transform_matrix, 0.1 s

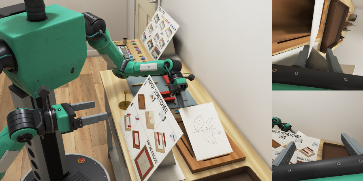R 533 -135 438, 41 91 -7, 88 -37 31, 110. L 538 380 162, 69 -44 -57, 49 -30 82, 42. Base. Camera 1054 -566 968, -54 63 -56, 75 66 2
right matrix: -0.253 0.878 0.406 0.533 0.188 -0.367 0.911 -0.135 0.949 0.307 -0.072 0.438; gripper: 0.110
left matrix: 0.533 0.489 0.690 0.538 0.846 -0.297 -0.443 0.380 -0.011 0.820 -0.573 0.162; gripper: 0.042
base: 0.000 0.000 0.000

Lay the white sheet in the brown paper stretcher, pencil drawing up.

right matrix: -0.254 0.878 0.406 0.533 0.187 -0.367 0.911 -0.135 0.949 0.308 -0.071 0.438
left matrix: 0.533 0.500 0.683 0.538 0.846 -0.301 -0.441 0.380 -0.015 0.812 -0.583 0.161
